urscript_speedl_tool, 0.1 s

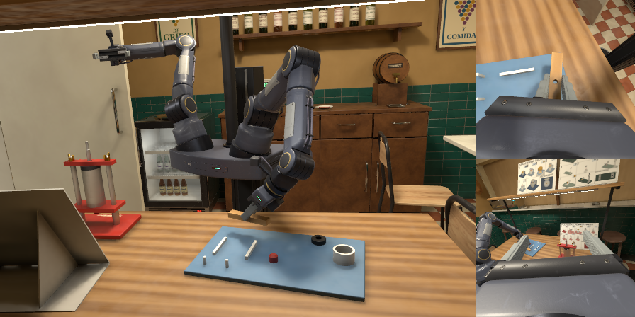R -501 -69 1476, 20 7 -98, -98 3 -20, 110. L 8 412 960, -57 73 38, 56 0 83, 23. Base. Camera 491, -1 25 97, 100 5 0

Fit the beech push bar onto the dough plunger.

speedl(in_tool([0.000, 0.000, 0.000, 0.00, 0.00, 0.00]), a=5) # right
rq_move(0) # right
speedl(in_tool([0.240, -0.046, 0.023, 0.13, -0.02, -0.13]), a=5) # left
rq_move(255) # left
set_base([0.000, 0.000, 0.00])
